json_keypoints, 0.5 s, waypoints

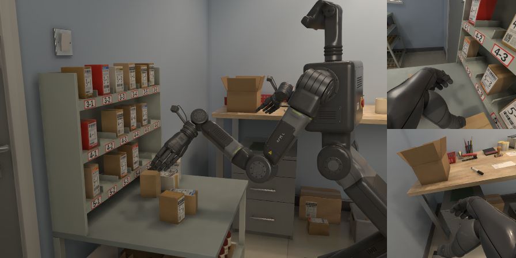R 449 -423 961, 76 0 -64, 0 -100 0, 75, tips 15 2 125, 21 92 125, 4 92 125, -13 92 121, -28 94 108. L 541 401 864, 61 19 -77, 30 -95 0, 76, tips 15 -1 124, 21 -92 125, 4 -92 125, -12 -93 122, -28 -94 108. Base. Camera -230 1426 1237, 51 -84 -19, -86 -51 -1
{"right": {"points": [357.6, -422.9, 1038.5, 449.3, -375.3, 961.0, 449.4, -470.5, 961.2], "thumb": [15.1, 1.6, 124.7], "index": [20.9, 91.8, 125.5], "middle": [4.3, 91.9, 125.0], "ring": [-12.8, 92.3, 121.5], "little": [-28.0, 93.7, 107.6]}, "left": {"points": [467.6, 378.2, 956.4, 555.5, 355.5, 864.4, 526.2, 446.9, 863.9], "thumb": [15.0, -1.2, 124.4], "index": [20.8, -92.3, 125.4], "middle": [3.7, -92.0, 125.3], "ring": [-12.4, -92.5, 121.9], "little": [-27.7, -93.8, 107.5]}, "base": [0.0, 0.0, 0.000]}

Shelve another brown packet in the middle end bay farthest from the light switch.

{"right": {"points": [357.8, -423.2, 1038.1, 449.5, -375.4, 960.6, 449.6, -471.1, 960.8], "thumb": [15.2, 0.9, 124.6], "index": [20.8, 91.9, 125.5], "middle": [4.3, 92.0, 125.1], "ring": [-12.7, 92.7, 121.4], "little": [-27.7, 94.1, 107.3]}, "left": {"points": [467.8, 378.0, 956.2, 555.6, 355.5, 864.1, 526.4, 446.9, 863.9], "thumb": [14.6, -0.8, 124.4], "index": [20.8, -92.5, 125.3], "ring": [-12.4, -92.5, 121.8], "little": [-27.6, -93.6, 107.6]}, "base": [47.2, -50.7, -0.002]}
